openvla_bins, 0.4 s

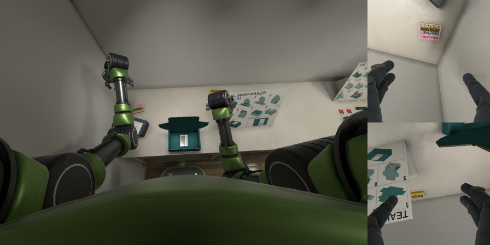R 200 -87 817, -8 3 100, -100 -1 -8, 107, tips 0 -63 145, 12 62 147, -12 61 147. L -380 -225 853, -6 13 99, -97 22 -9, 117, tips 0 68 145, 12 -66 147, -12 -66 147. Base. Camera 1007, 0 -39 -92

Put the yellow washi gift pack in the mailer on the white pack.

128 57 140 131 130 127 217 128 128 128 128 128 128 128 128 128 128 128 128 128 128 128 235 128 128 128 128 128 128 128 128 128 128 128 128
